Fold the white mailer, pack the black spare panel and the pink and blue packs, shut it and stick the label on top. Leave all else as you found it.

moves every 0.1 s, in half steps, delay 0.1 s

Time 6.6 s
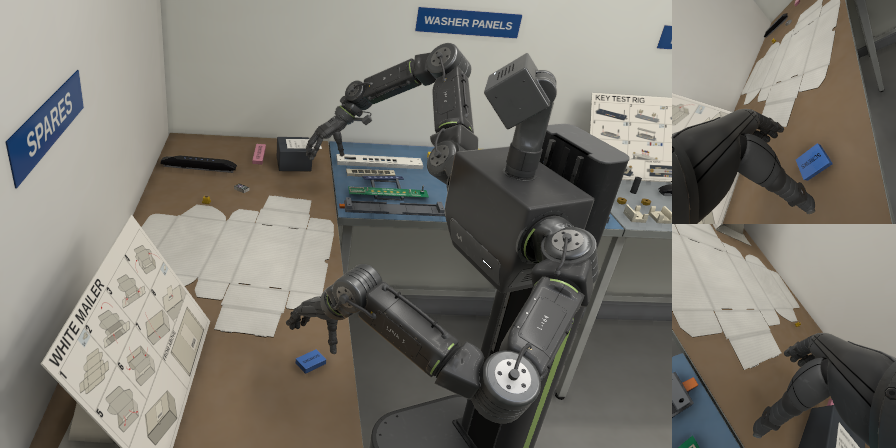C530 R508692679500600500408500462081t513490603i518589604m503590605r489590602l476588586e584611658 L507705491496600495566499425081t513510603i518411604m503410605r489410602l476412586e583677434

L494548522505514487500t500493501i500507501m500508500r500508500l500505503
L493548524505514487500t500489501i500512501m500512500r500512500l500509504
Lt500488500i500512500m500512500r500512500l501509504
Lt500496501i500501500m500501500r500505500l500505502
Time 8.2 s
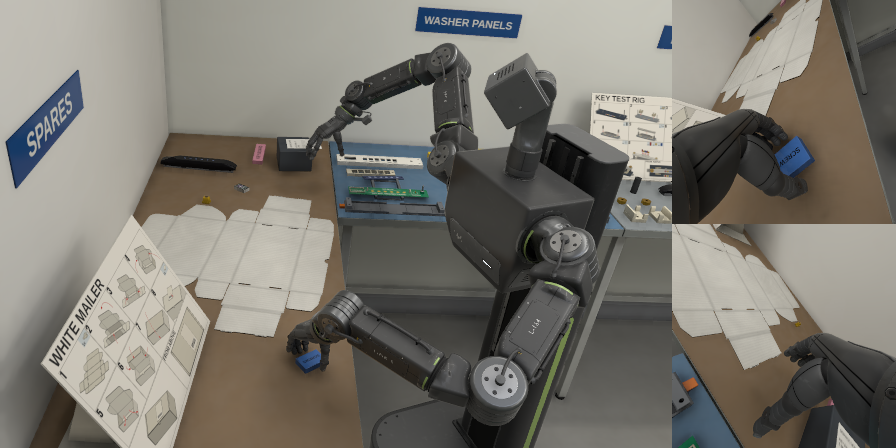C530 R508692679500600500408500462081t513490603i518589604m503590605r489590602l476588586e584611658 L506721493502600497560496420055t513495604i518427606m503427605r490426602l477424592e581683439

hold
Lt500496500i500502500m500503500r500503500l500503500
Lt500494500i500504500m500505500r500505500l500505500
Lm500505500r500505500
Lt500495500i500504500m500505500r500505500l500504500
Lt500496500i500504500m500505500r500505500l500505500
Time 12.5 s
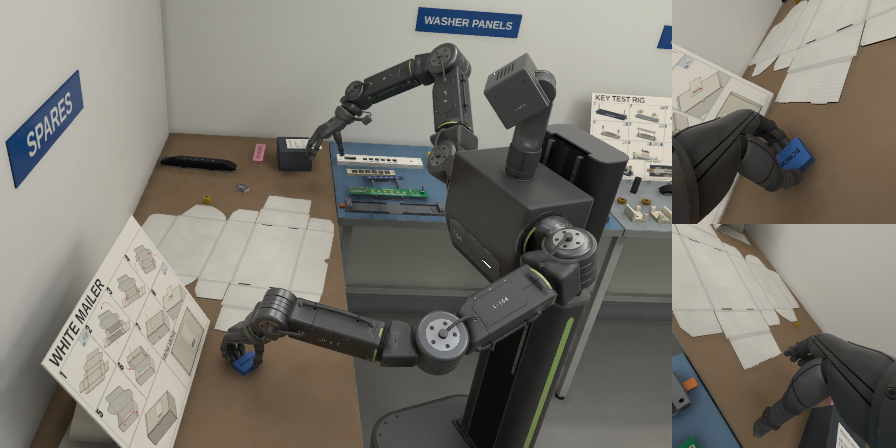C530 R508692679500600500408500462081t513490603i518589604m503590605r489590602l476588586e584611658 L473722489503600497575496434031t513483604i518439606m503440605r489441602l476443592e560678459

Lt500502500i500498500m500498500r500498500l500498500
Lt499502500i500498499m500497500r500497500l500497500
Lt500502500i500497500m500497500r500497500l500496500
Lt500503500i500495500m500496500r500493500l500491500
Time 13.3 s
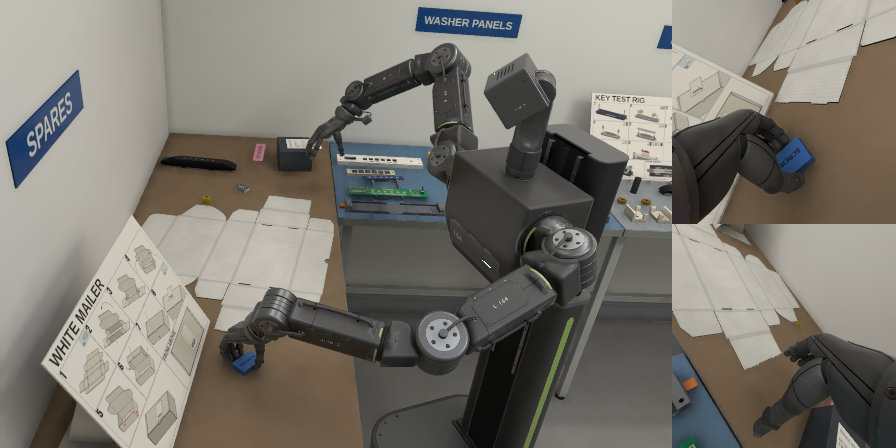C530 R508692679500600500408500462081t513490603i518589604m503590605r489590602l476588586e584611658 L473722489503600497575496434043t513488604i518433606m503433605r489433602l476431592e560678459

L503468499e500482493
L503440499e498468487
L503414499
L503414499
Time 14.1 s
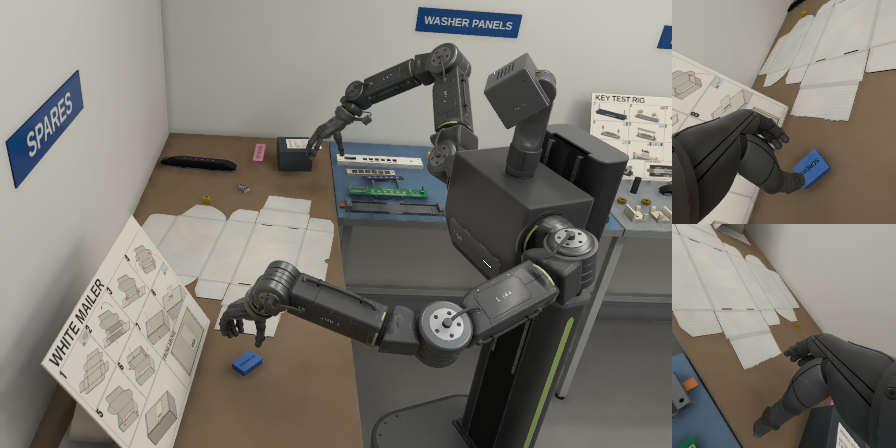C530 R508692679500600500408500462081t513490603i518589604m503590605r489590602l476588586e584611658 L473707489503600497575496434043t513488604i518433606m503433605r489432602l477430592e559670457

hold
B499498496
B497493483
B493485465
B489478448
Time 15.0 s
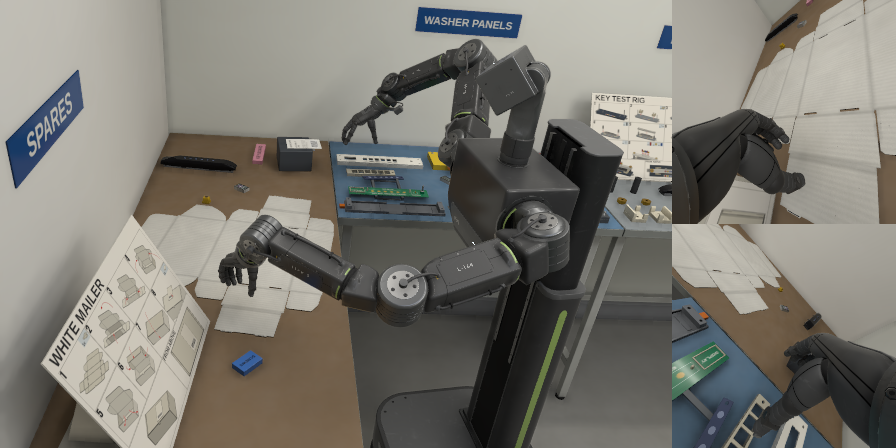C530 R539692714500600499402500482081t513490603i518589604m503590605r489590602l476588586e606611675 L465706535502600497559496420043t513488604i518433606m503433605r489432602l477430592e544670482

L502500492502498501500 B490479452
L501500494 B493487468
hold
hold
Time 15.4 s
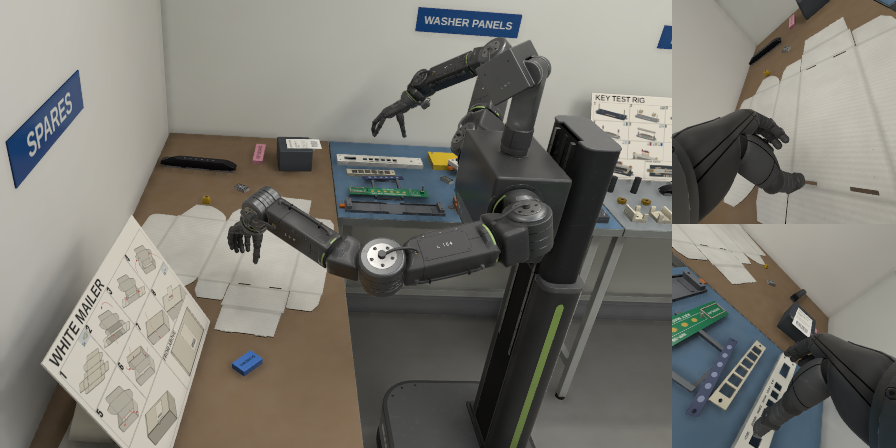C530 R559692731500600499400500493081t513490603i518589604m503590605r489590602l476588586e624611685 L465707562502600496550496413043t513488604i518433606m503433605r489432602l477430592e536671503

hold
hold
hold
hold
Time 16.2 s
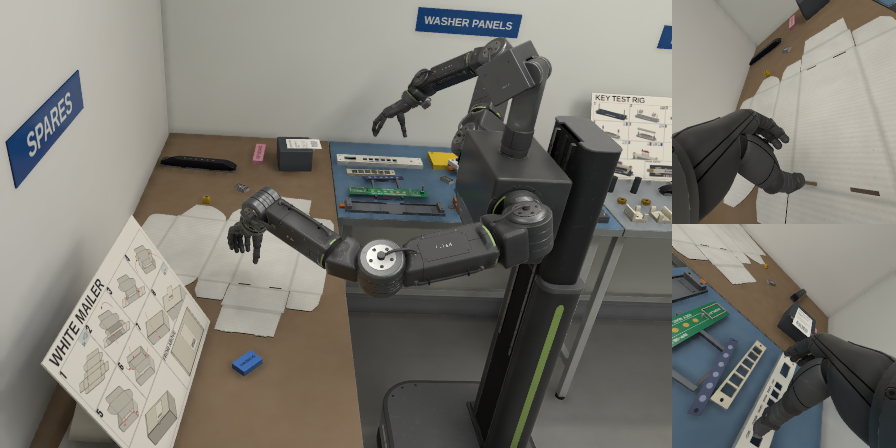C530 R560692730500600500400500494081t513490603i518589604m503590605r489590602l476588586e625611686 L465707562502600497550496413043t513488604i518433606m503433605r489432602l477430592e536671503

hold
hold
R493502496501498503500
R472508493503494506500
R440520488507490511500
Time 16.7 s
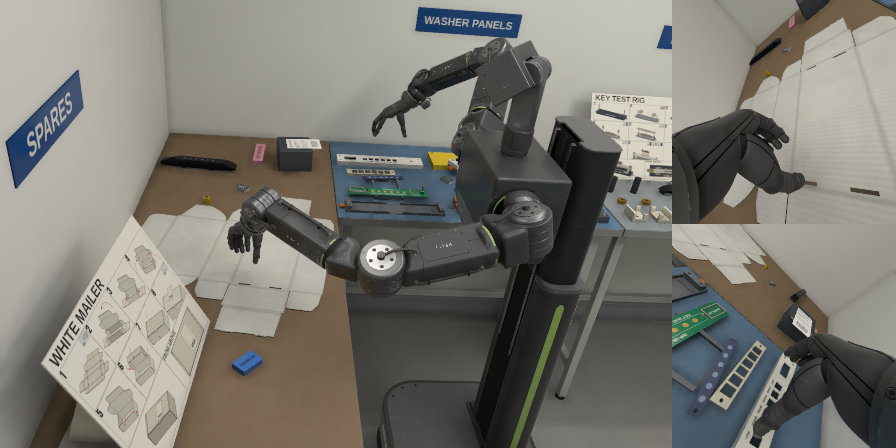C530 R559692730500600500400500493081t513490603i518589604m503590605r489590602l476588586e625611686 L465707562502600497550496413043t513488604i518433606m503433605r489432602l477430592e536671503

R404530482511486518500
R369540471513482526500e453556542
R339546456515478534500e440572548
R311546435517478542500e427590550
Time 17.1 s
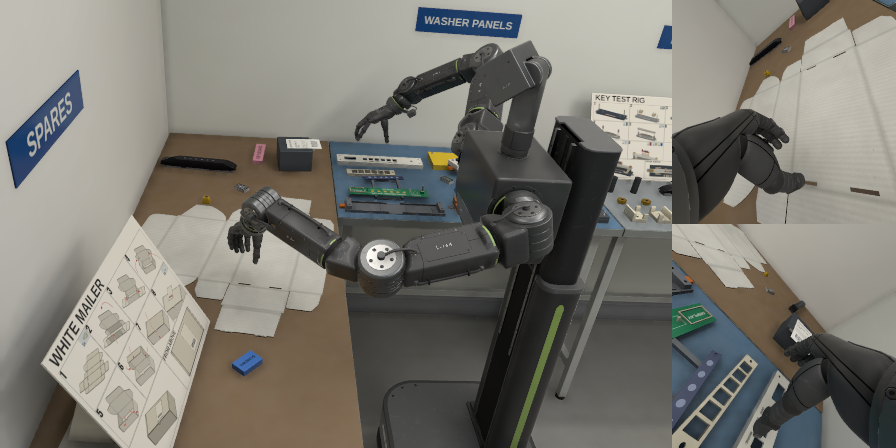C530 R542697728489599505402490485081t513490603i518589604m503590605r489590602l476588586e620617690 L465707562502600497550496413043t513488604i518433606m503433605r489432602l477430592e536671503

R291542414517480547500e417608549
R277534390517484551500e407622541
R274522368515490555500
R279510350511498553500
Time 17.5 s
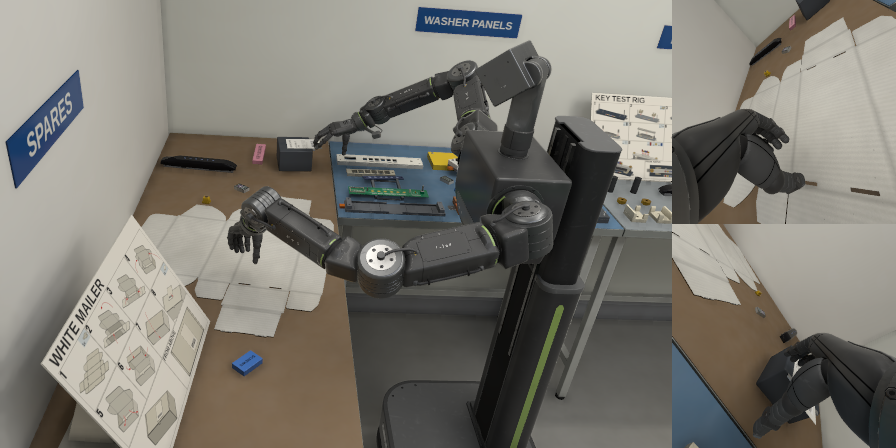C530 R506704715464592512410468471081t513490603i518589604m503590605r489590602l476588586e607633699 L465707562502600497550496413043t513488604i518433606m503433605r489432602l477430592e536671503

R292494336506506550500
R312484330501514542500
R334474328494522534500e376660452
R361468337488528521500e374652430
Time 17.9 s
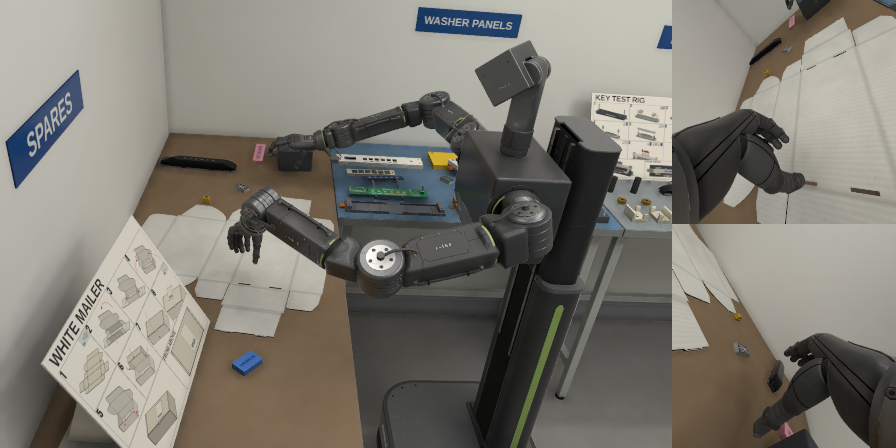C530 R471705689442579517420447473081t513490603i518589604m503590605r489590602l476588586e589657700 L465707562502600497550496413043t513488604i518433606m503433605r489432602l477430592e536671503

R394474363482536499500e386642414
R437484406475536472500e400608413
R479494449470524448500e424564431
R516496477469506438500e451524458
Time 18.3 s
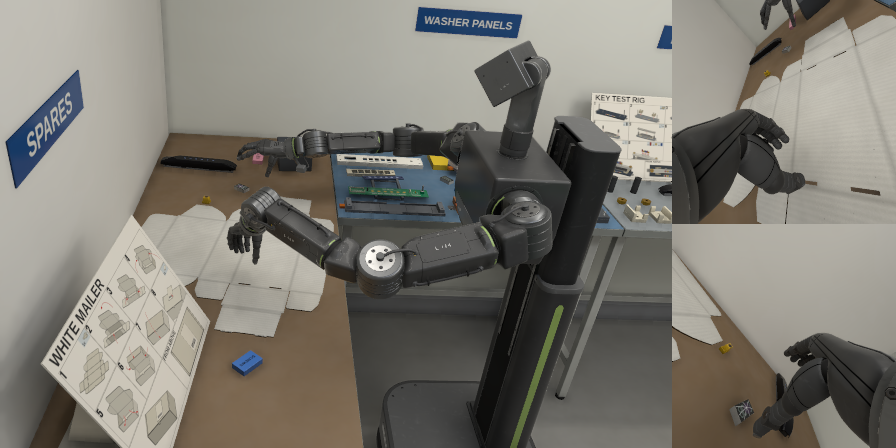C530 R454701669448583519415447495081t513490603i518589604m503590605r489590602l476588586e570679688 L465707562502600497550496413043t513488604i518433606m503433605r489432602l477430592e536671503

R536490489469490441500e468500479
R545482486472478449500e479488492
R546474485473472459500e485484498
R541470480477470468500e488484500
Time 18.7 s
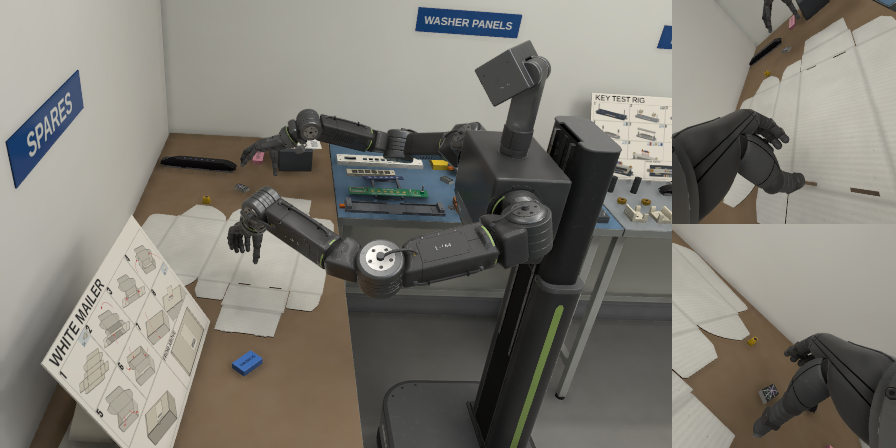C530 R460700666477597502403477497081t513490603i518589604m503590605r489590602l476588586e563682683 L465707562502600497550496413043t513488604i518433606m503433605r489432602l477430592e536671503

R537468480479472476500e491486499
R531472483483478486500
R520478489489484491500
R513488494
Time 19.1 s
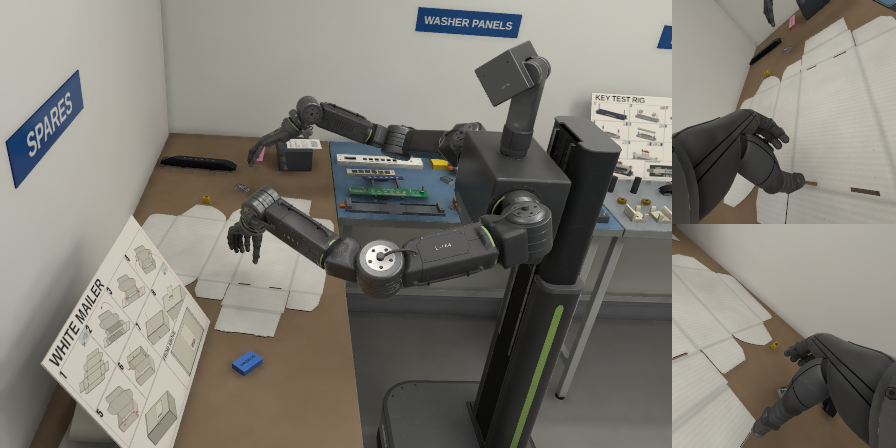C530 R465696663490599488402489485081t513490603i518589604m503590605r489590602l476588586e562679684 L465707562502600497550496413043t513488604i518433606m503433605r489432602l477430592e536671503

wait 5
R504496498
hold
hold
hold
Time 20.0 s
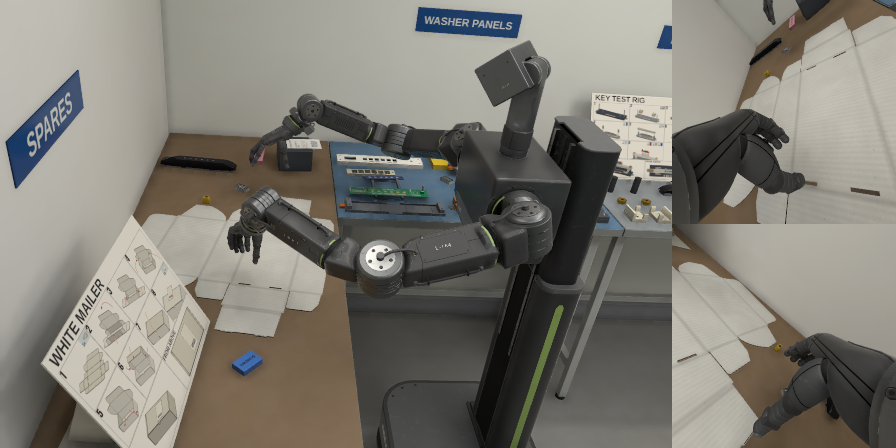C530 R467695662492599486402490482081t513490603i518589604m503590605r489590602l476588586e562679684 L465707562502600497550496413043t513488604i518433606m503433605r489432602l477430592e536671503

R508520482501500491500 L494504478502484497500i500501500r500501500l500501500
R513540466502502485500e491498495 L485510457501468494500
R516558452505502480500e487502490 L479514440502456492500
R516562449506502478500e485498489 L478516434503454490500t500499500
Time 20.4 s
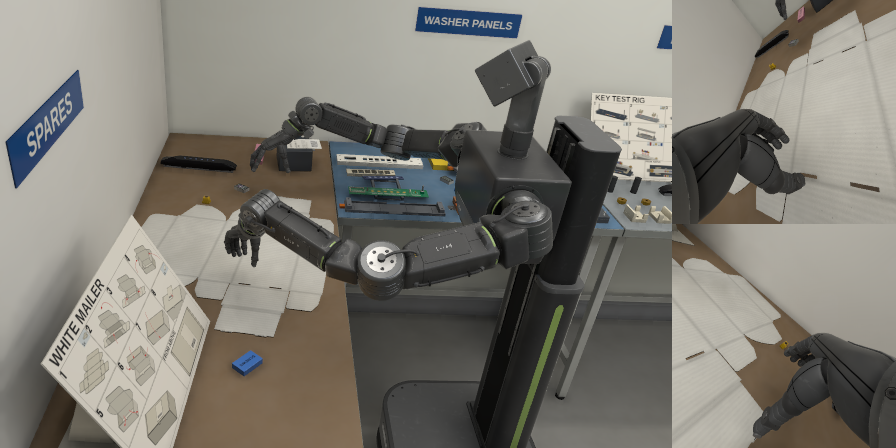C530 R468698660496599486402494482081t513490603i518589604m503590605r489590602l476588586e562679684 L464707559504600498556496417043t513489604i518433606m503433605r489433602l477431592e537671502

R516564449506502478500e480500486 L478516434503452490500
R516562452504502477500e478498485 L477516436502452489500
R513556461504502481500e482496487 L477516436502452489500
R511548472503500488500e487500490 L477516436502452489500
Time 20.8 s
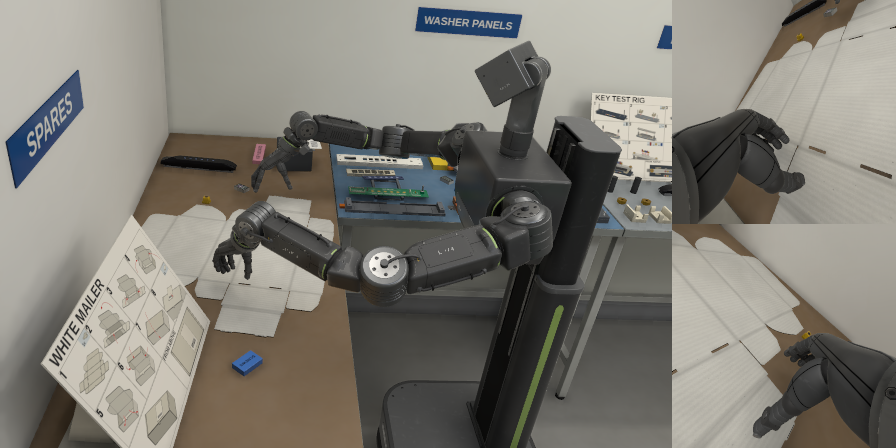C530 R470708652509599489402507483081t513490603i518589604m503590605r489590602l476588586e560679682 L460710549510599501576493435042t513488604i518433606m503433605r489433602l477431592e538671498

R507536483501500494500 L480518435502452492500
R507530492 L483524442502456492500
R505524496 L488530456501468494500
R504522498 L495536476
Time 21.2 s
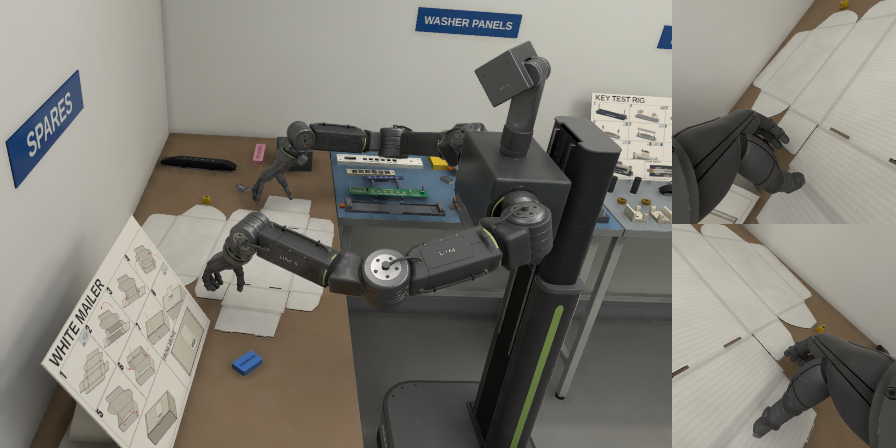C530 R471716649515598490402513484081t513490603i518589604m503590605r489590602l476588586e558679681 L455714538515599506591488461042t513488604i518433606m503433605r489433602l477431592e538671496

R504522498 L502540492
R504520498 L505538499
R504514498 L505526499
R503506499
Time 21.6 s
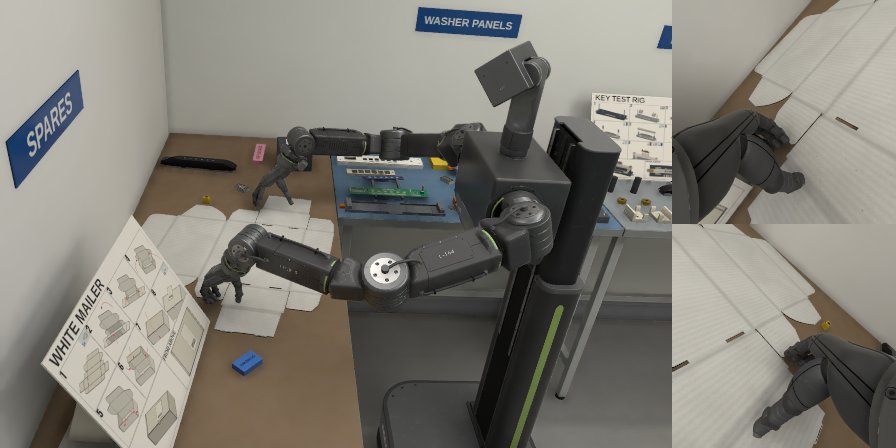C530 R472720648515598490402513484081t513490603i518589604m503590605r489590602l476588586e559680681 L455721536516598507593487465042t513488604i518433606m503433605r489433602l477431592e539674497

hold
L503500499
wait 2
R508498493 L510500503
R513498489 L516500505
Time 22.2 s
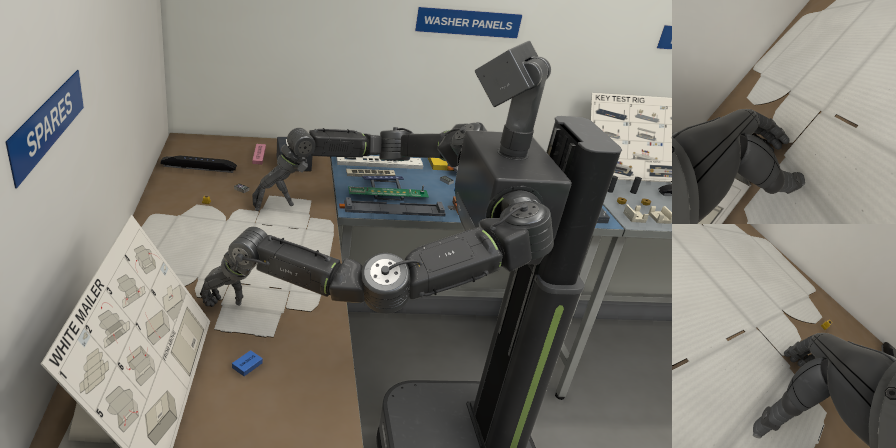C530 R472721649515598490402513484081t513490603i518589604m503590605r489590602l476588586e559681681 L455722536516598507593487465042t513488604i518434606m503433605r489433602l477431592e539675497

R513498489 L516500505
R508498493
hold
Li500500499
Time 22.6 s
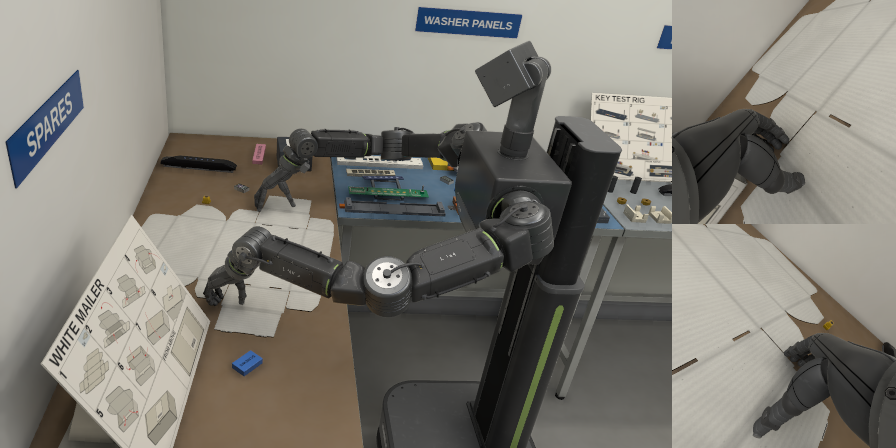C530 R473721647514598490402513484081t513490603i518589604m503590605r489590602l476588586e560681682 L457722537516598507593487465042t513488604i518433606m503433605r489433602l477431592e540675495

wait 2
R503502499 L503502499i500501500
R503504499 L503506499
R503506499 Li500501501
hold
R501504498
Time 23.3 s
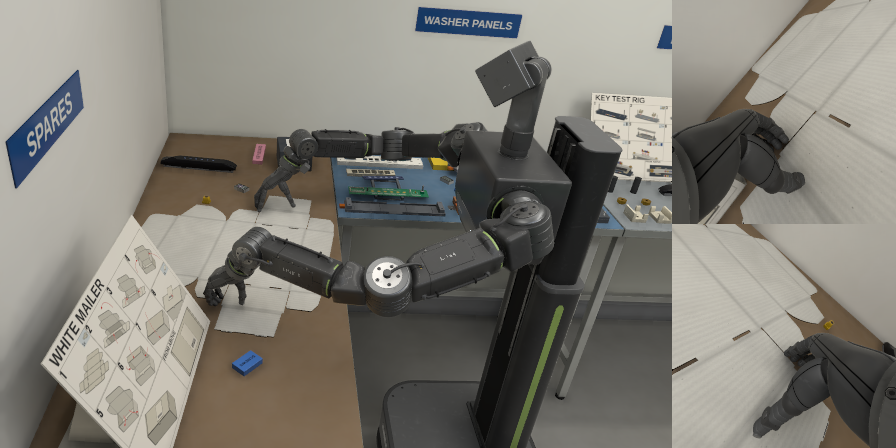C530 R473721647514598490402512484081t513490603i518589604m504590605r489590602l476588586e560681682 L457722537516599507593488465042t513488604i517433605m503433605r489433602l477431592e540675495

Li501501501
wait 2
R518504489501498498500 L524508491498498499500
R533504480501496498500 L544508484498496499500
R546504471501494498500m500499501 L561508478i500501500
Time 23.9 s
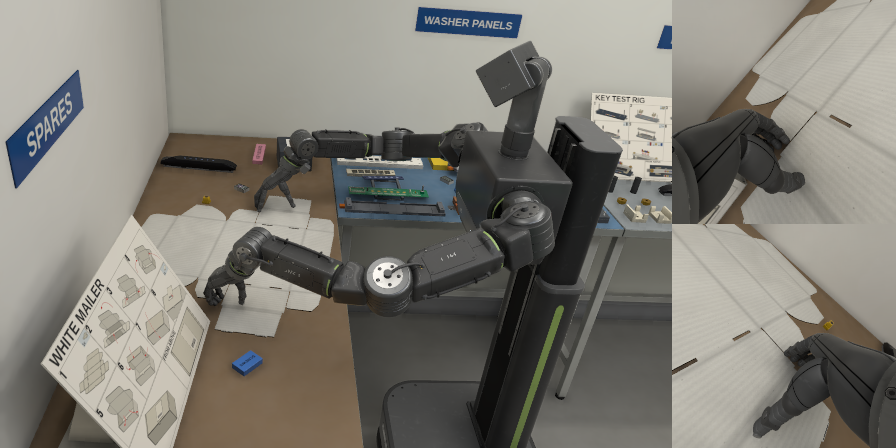C530 R474721647514599490402512484081t513490603i518589604m503590605r489590602l476588586e560681682 L457722537515599507593488465042t513488604i518433606m503433605r489433602l477431592e540676495

R553502468499494497500 L568508474499494497500m500501500
R554502466499494497500m502495502 L570506475i500504499m500502500e539508437
R554502466499494497500m503493502 L570506475500494496500
R552504465m503493502 L568506474i500505499
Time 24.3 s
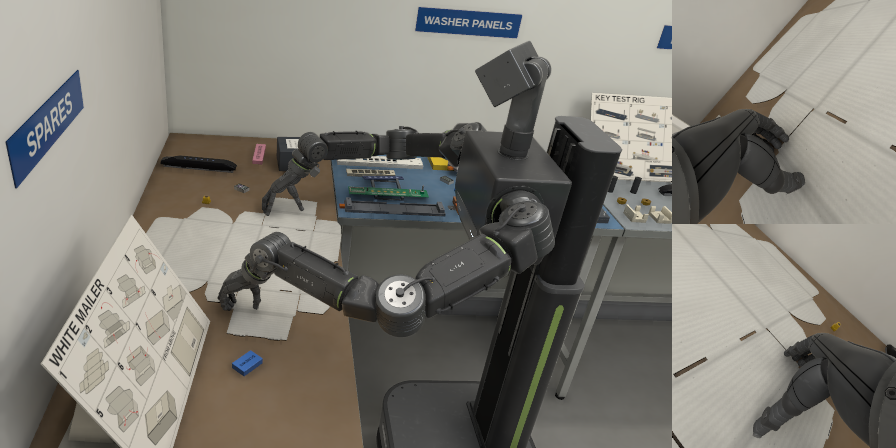C530 R481721643513599490402511481081t513490603i518589604m501594604r489590602l476588586e565681685 L466722533514599507594489468044t513488604i518431606m503432605r489433602l477431592e546678483

R551504463m504492502 L565506471m500502501
R551504463500496496500 L564506465501498498500i500504500m500501501
R551506463m504492502 L560506460
R551506463m504491502 L559506458
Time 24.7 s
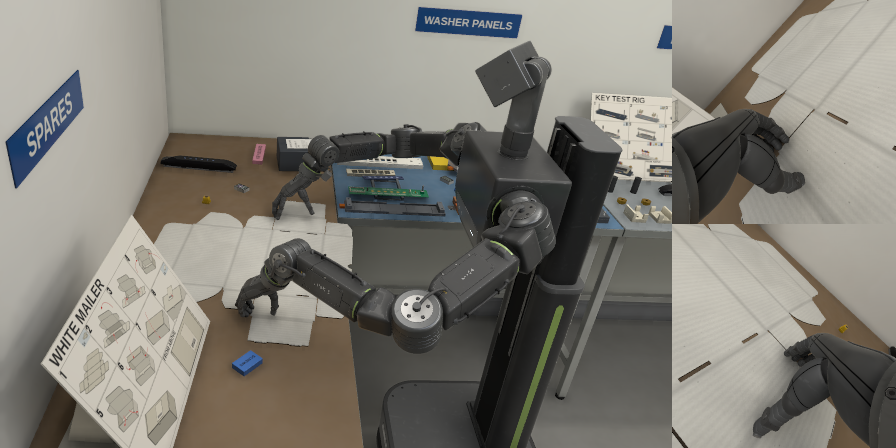C530 R487721638513599491403511480081t513490603i518589604m502593605r489590602l476588586e569680687 L475722530515599508595488470042t513488604i518433605m503434605r489433602l477431592e553679474

R549506463 L555506460
R537506473m503490502 L540506470m500499501
L524506482i499504500
hold
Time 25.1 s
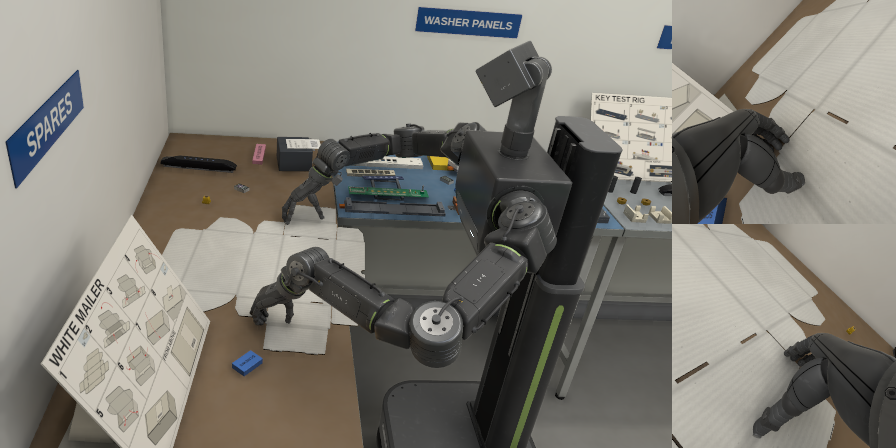C530 R495721632513599491403511479081t513490603i518589604m504591605r489590602l476588586e571680689 L485722523514599508595489470042t513488604i518433605m503434605r489433602l477431592e560679466

hold
Rm501492502
L503506495499500497500i500501500
Rm500492502
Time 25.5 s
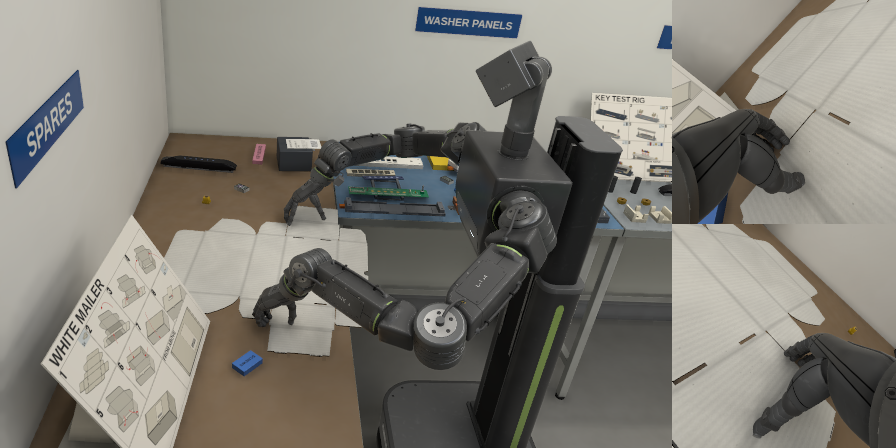C530 R496721632513599491403511479081t513490603i518589604m505590605r489590602l476588586e571680689 L486722522514599508595489470041t513488604i517436605m504433605r489433602l477431592e561679465

Li499500500
Li500499500
R512506491499500497500m500491502 L503506490499500497500m499501500
R523506481499502497500 L505506480499502497500
R537506473 L509506473499504497500i500498500
R546506469500504496500 L514506471m499500501
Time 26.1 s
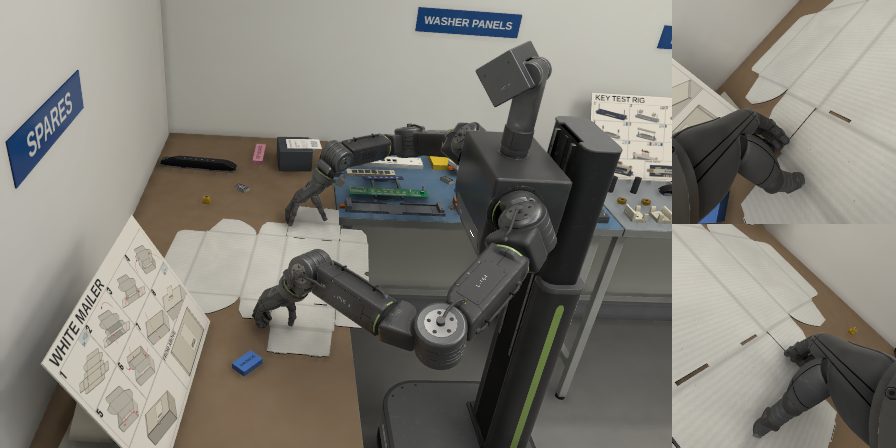C530 R498721630513599490403511480081t513489603i518589604m502590605r489590602l476588586e571680689 L486722521515599508594488469041t513488604i518434605m504434605r489433602l477431592e561679465

R551506472500504496500m502491501 L519506474501504498500i500499500
R555506476500506496500 L525506480501506498500m499500501
R554506483 L534506485
R551506488m502493501 L541506489i500501500
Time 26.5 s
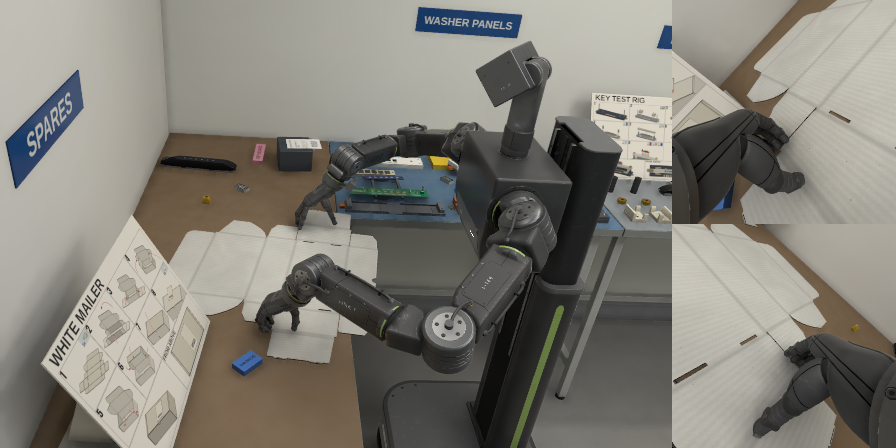C530 R505721626512599490402511483081t513489603i518589604m503588605r489590602l476588586e573680690 L488722517515599508593489466043t513488604i518432605m503433605r489433602l477431592e564678462

R544504491500498496500 L549506491499498497500
R535504495500494496500m502493501 L552506493499494497500
R525504496500490496500m502494502 L557506493499492497500i500502500
R516504496500488496500 L557506493499490497500
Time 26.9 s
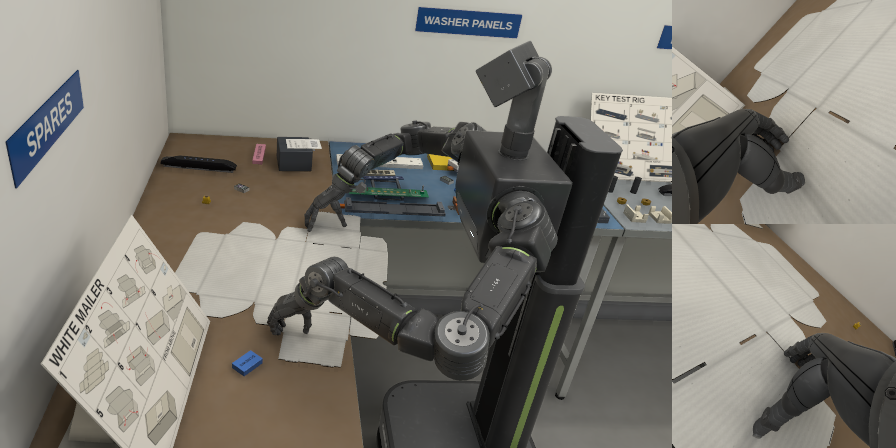C530 R511721625513599490402511482081t513489603i518589604m504588605r489590602l476588586e576678692 L495722516514599508594489467043t513488604i517432605m502432605r489433602l477431592e569677458

R510504494500486496500 L557506489499488497500m501502500
R506506490500486496500m502495501 L556506486499486497500
R502506485499484497500 L557506482499486497500i500503500
R499506478499484497500 L554506478499486497500i500503500m500503500
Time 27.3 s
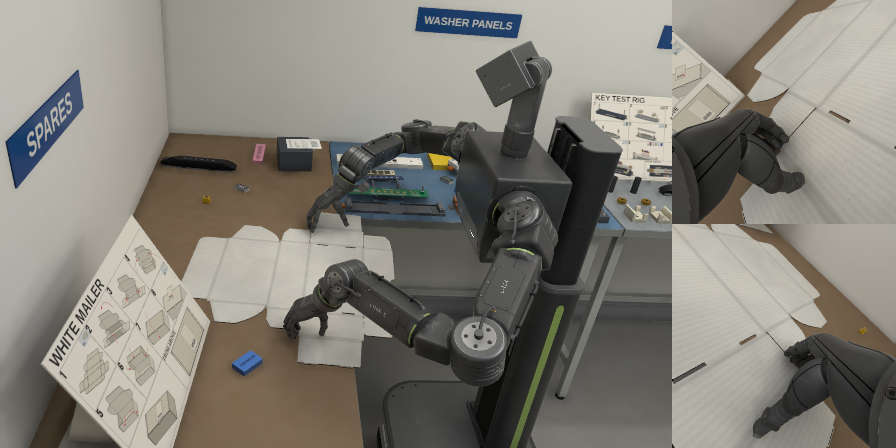C530 R512721624514599491404511476081t513489603i518589604m503587605r489590602l476588586e577677692 L504722514514599508596489474043t513488604i518432605m503432605r489433602l477431592e576676454

R498506480499486497500m502497501 L546506480500488496500e532480481
Rm502500501 Li500503500
Rm502502501
Rm502504501 Li500503500
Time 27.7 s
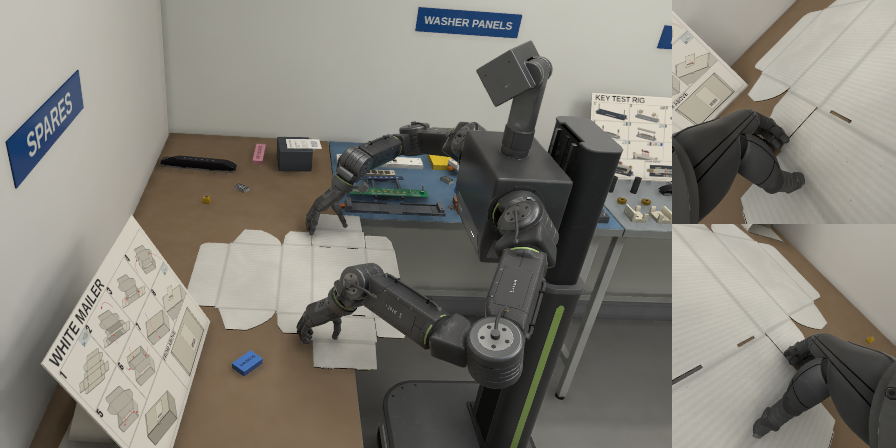C530 R512721622514599492405511470081t513489603i518589604m503583606r489590602l476588586e575679691 L510722512514599509597488479042t513488604i518433605m503433605r489433602l477431592e582673450

Rm502505500
Rm502507500
R503506495m502508500 L505506496
R498506487m502509500 L507506488
R494506478m502510499 L509506480i499503500
R491506472m502511499 L510506474
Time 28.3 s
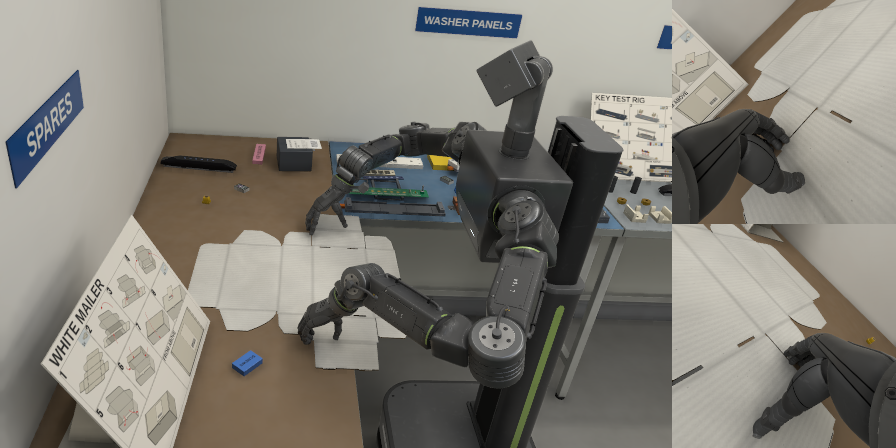C530 R512721621514599492405511469081t513489603i518589604m503584606r489590602l476588586e575679691 L511722511514599509597488480041t513488604i518434605m503434605r489433602l477431592e582673450

R490504469m502512498 L511504472
R493496475m502512498 L508498477
R497486485m503512498e483498493 L506486485
R500462493e482472503 L503462495500498500500m500499501
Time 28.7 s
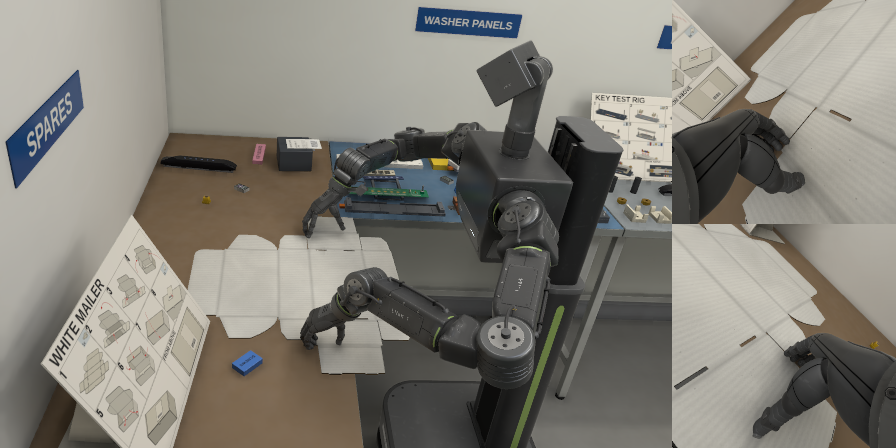C530 R510721617515599492406512469081t513489603i518589604m504592605r489590602l476588586e571682688 L512722507515598509597487480040t513488604i517436605m503435605r489433602l477431592e585671449

R503442499m501502499e480454507 L503442499i500499500m500498500
R503448502m498494501e486460508 L503448502i500498500
Rm498493501
Rm498494501
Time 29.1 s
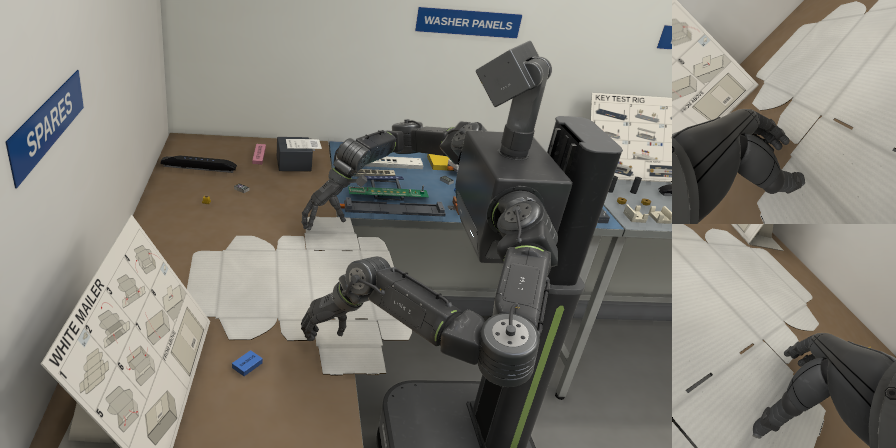C530 R510714617515598492406512469081t513489603i518589604m505596604r489590602l476588586e569677689 L512715507514599509597488481041t513488604i517435605m503434605r489433602l477431592e585668448

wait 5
R502500501
L502500501
hold
R500500500
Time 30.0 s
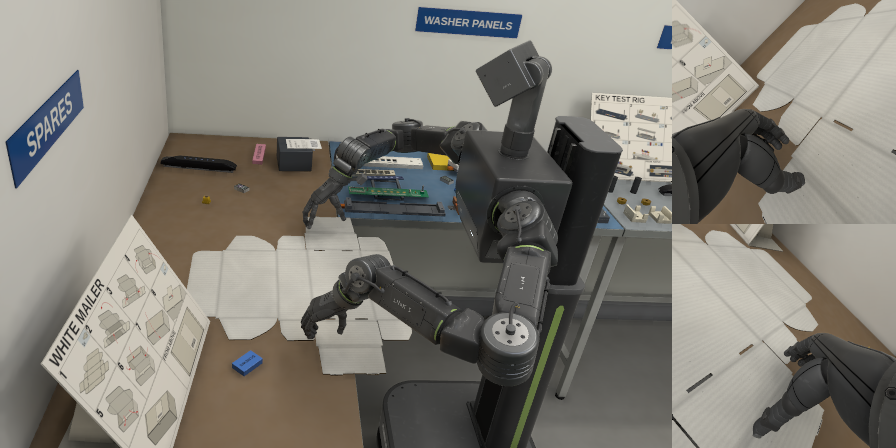C530 R510713617516598492406513469081t513489603i518589604m503590605r489590602l476588586e569676689 L512714507514598509597488481041t513488604i517434605m503433605r489433602l477431592e585668448

hold
hold
hold
B496500500
B485500500
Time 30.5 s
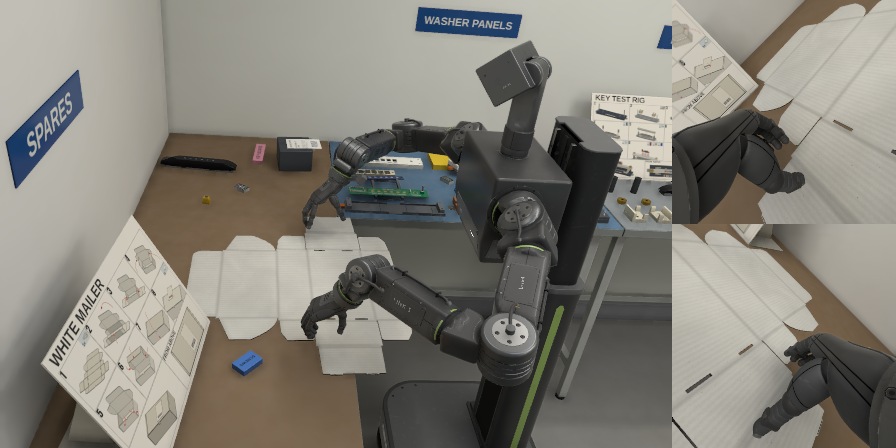C530 R510713617516598492406513469081t513489603i518589604m503590605r489590602l476588586e569676689 L512714507515598509597488481041t513488604i517434605m503433605r489433602l477431592e585668448

B469501499
B454502499
B445502499
B442501499
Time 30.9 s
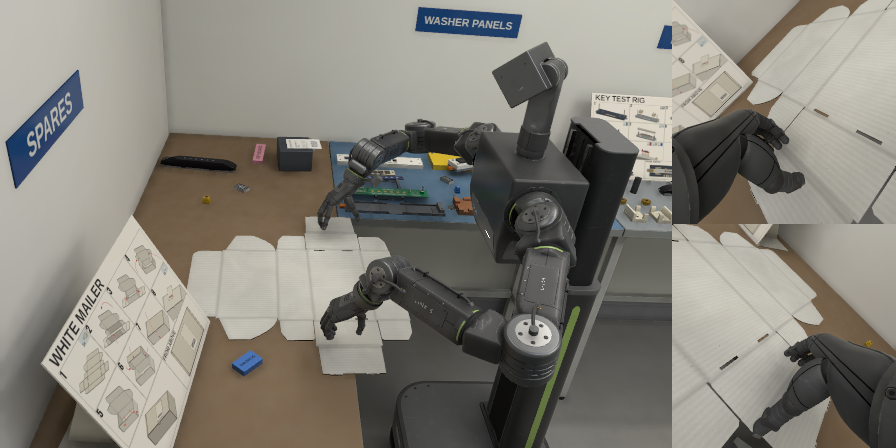C530 R520713617516598492406513469081t513489603i518589604m503590605r489590602l476588586e580675690 L522714508515598509597487480041t513488604i517434605m503433605r489433602l477431592e596668448

B446501499
B456501499
B470501500
R496502500
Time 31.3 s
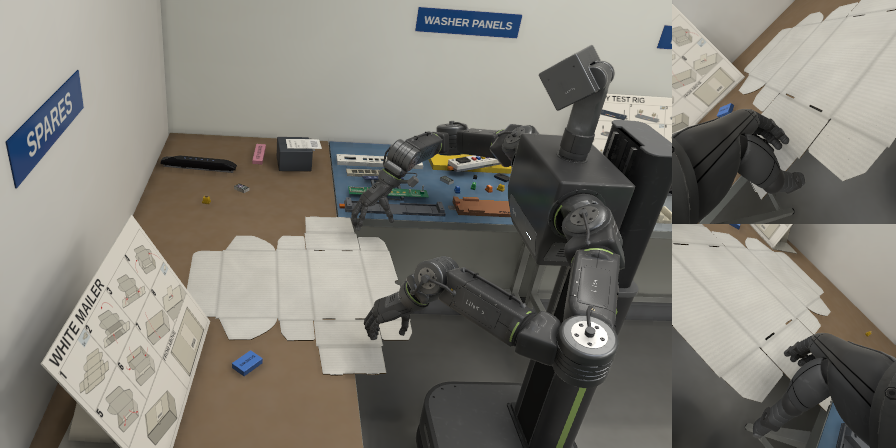C530 R543712619515598492406512469081t513489603i518589604m503590605r489590602l476588586e602676690 L546714509514599509597488480041t513488604i517434605m503433605r489433602l477431592e617668449

hold
hold
hold
hold
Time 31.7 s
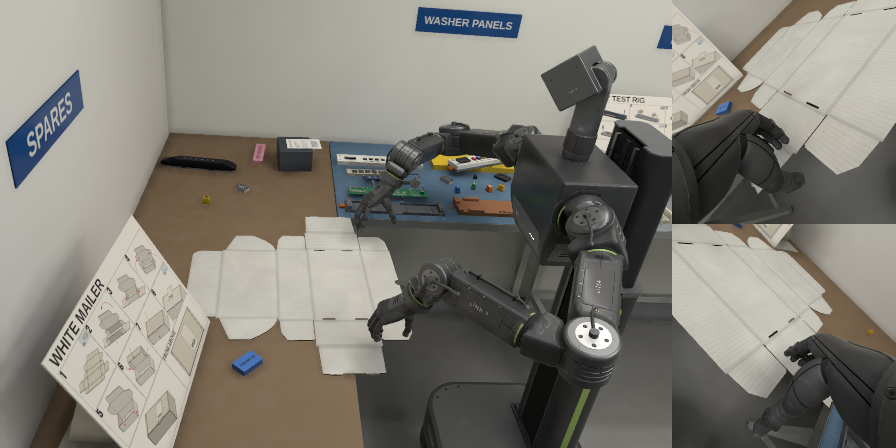C530 R545713618516598492406513469081t513489603i518589604m503590605r489590602l476588586e605676690 L547714509515598509597487480041t513488604i517434605m503433605r489433602l477431592e620668449

hold
hold
hold
hold
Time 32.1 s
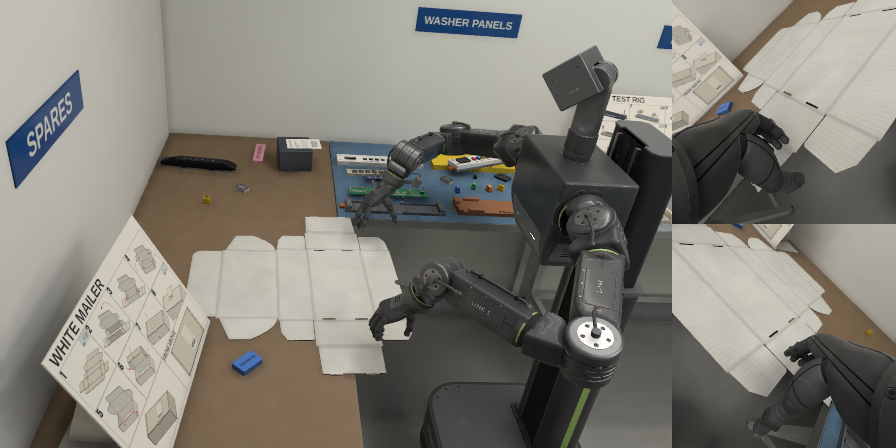C530 R546713619516598492406512469081t513489603i518589604m503590605r489590602l476588586e605676691 L548714509514599509597488480041t513488604i517434605m503433605r489433602l477431592e621668449

hold
hold
R488500489502484501500 L508496535505508512500
R472502477502470504500 L514494568509518524500
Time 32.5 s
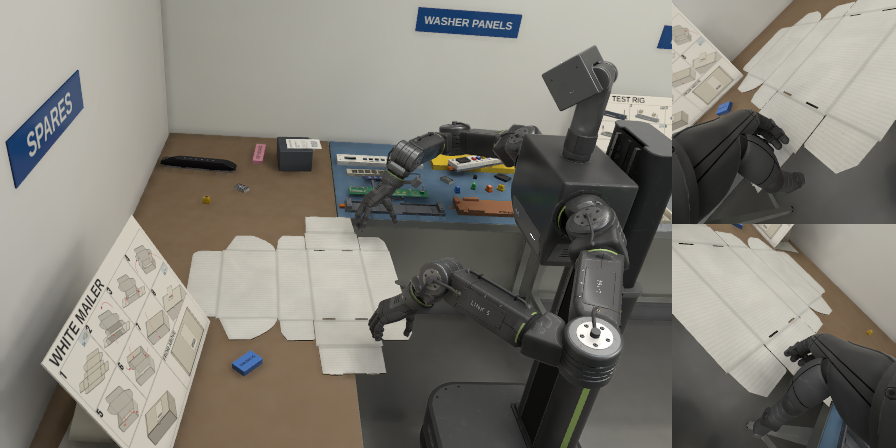C530 R546713619516598492406513469081t513489603i518589604m503590605r489590602l476588586e605676691 L548714509515598509597488480041t513488604i517434605m503433605r489433602l477431592e621668449

R459504467502458504500 L519494596513526533500
R454504464502454504500 L519494603514528536500
R455504462502452504500 L521494604514528536500
R455502462504452505500 L521494604514526536500
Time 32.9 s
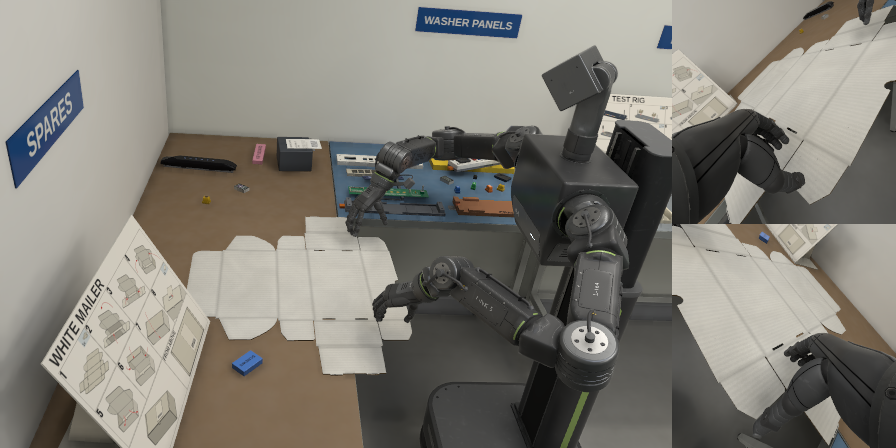C530 R540714614516599497414512451081t513489603i518589604m503590605r489590602l476588586e599678686 L550713522501599514595504469041t513488604i517434605m503433605r489433602l477431592e620671450

R456504463504452505500e451502458 L519492603514526536500
R456502463504452505500e450492459 L519494603514526536500
R455502465503454506500e451490458 L519494603514528536500
R456502463501454505500e451494453 L521496604514528536500
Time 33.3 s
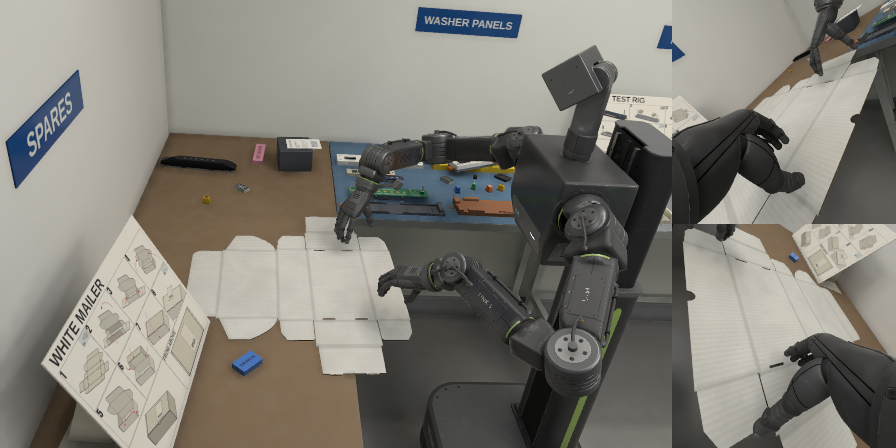C530 R531714608513599504433512427081t513489603i518589604m503590605r489590602l476588586e591679679 L553712541481595524584528454041t513488604i517434605m503433605r489433602l477431592e618678453

R456502463501454505500e450490450 L519494603514528536500
R456504463502452504500e449484448 L519496603516528537500
R455502465504452505500e450482443 L519498603516528537500
R455502465504452505500e452480440 L522506603514526536500
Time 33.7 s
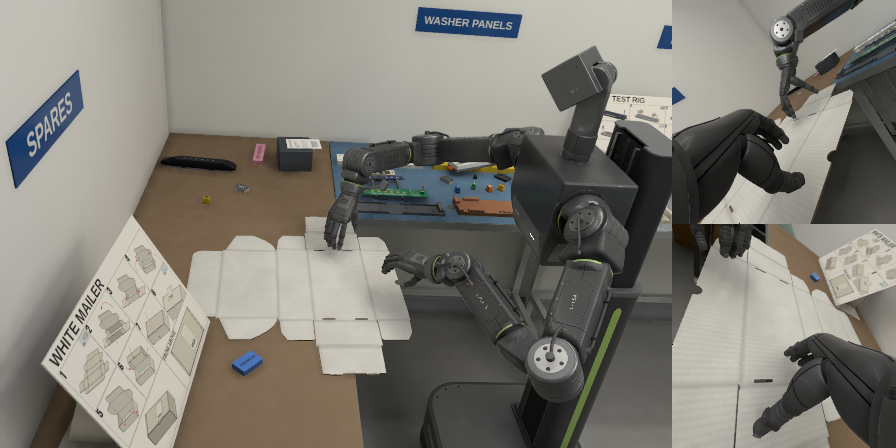C530 R523715602510599508455512412081t513489603i518589604m503590605r489590602l476588586e582678671 L555711559467587536568548445041t513488604i517434605m503433605r489433602l477431592e615689460

R455502465503454506500e453476438 L527528594510520527500
R457504466503454506500e454472436 L530554580508514518500
R462512469503458506500e458476437 L519572555
R468520472502464504500e468486440 L502574533
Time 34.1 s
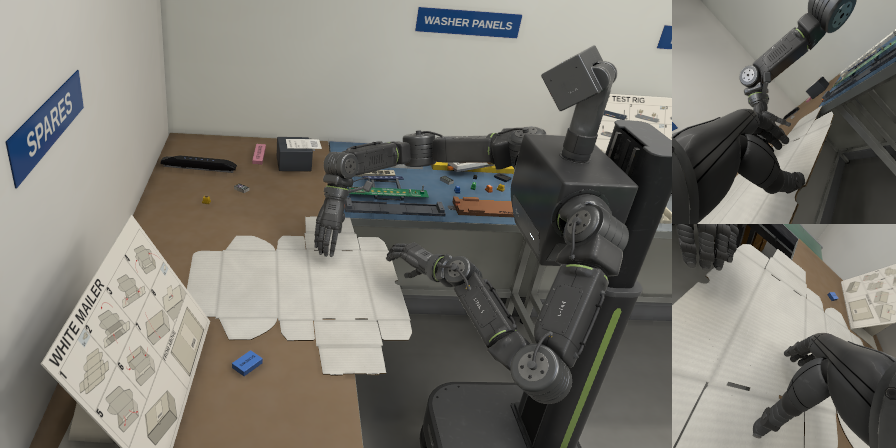C530 R516716597505599512477513404081t513489603i518589604m503590605r489590602l476588586e574674662 L558715573460580544555560441041t513488604i517434605m503433605r489433602l477431592e615701470

R479532481502476504500e480500454 L476556514
R490540490 L460534502
R499532497 L463514497
hold
